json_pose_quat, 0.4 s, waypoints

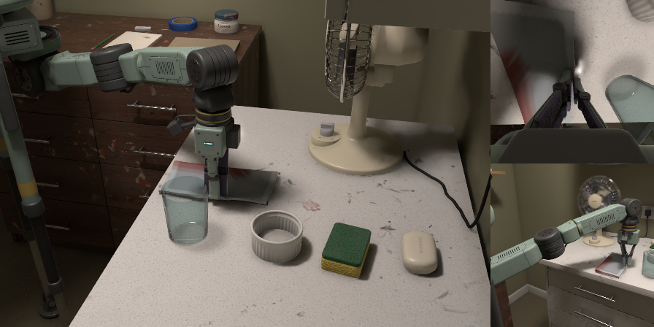R 368 -683 940, -3 -3 -100, -68 -73 5, 2. Camera -44 -1431 1534, 46 71 -53, 84 -54 0
{"arm": {"position": [0.368, -0.683, 0.940], "rotation": [0.022, 0.930, -0.366, -0.009], "gripper": 0.002}}

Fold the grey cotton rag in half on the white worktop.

{"arm": {"position": [0.368, -0.683, 0.941], "rotation": [0.023, 0.929, -0.370, -0.009], "gripper": 0.015}}
